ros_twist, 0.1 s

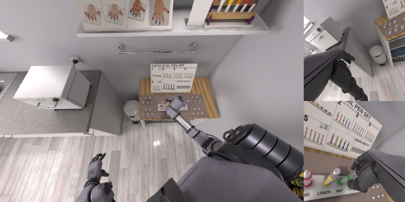R 352 -418 137, 0 1 -100, 40 -92 -1, 32, tips 15 23 124, 23 70 125, 5 70 125, -11 40 66, -27 38 59. L 300 260 230, 0 0 -100, -97 26 0, 96, tips 15 12 123, 26 -105 124, 5 -106 125, -16 -106 122, -40 -102 103. Base. Camera 206 -37 960, 31 -25 -92, -63 -78 0

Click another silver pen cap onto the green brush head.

right_twist: {linear: {x: 0.004, y: -0.002, z: 0.063}, angular: {x: 0.00, y: 0.00, z: 0.00}}
right_gripper: {position: 0.032}
right_thumb: {thumb_x: 0.000, thumb_y: 0.000, thumb_z: 0.000}
right_index: {index_x: 0.000, index_y: 0.000, index_z: 0.000}
right_middle: {middle_x: 0.000, middle_y: 0.000, middle_z: 0.000}
right_ring: {ring_x: 0.000, ring_y: 0.000, ring_z: 0.000}
right_little: {little_x: 0.000, little_y: 0.000, little_z: 0.000}
left_twist: {linear: {x: 0.000, y: 0.000, z: 0.000}, angular: {x: 0.00, y: 0.00, z: 0.00}}
left_gripper: {position: 0.096}
left_thumb: {thumb_x: 0.000, thumb_y: 0.000, thumb_z: 0.000}
left_index: {index_x: 0.000, index_y: 0.000, index_z: 0.000}
left_middle: {middle_x: 0.000, middle_y: 0.000, middle_z: 0.000}
left_ring: {ring_x: 0.000, ring_y: 0.000, ring_z: 0.000}
left_little: {little_x: 0.000, little_y: 0.000, little_z: 0.000}
cmd_vel: {linear: {x: 0.000, y: 0.000}, angular: {z: 0.00}}
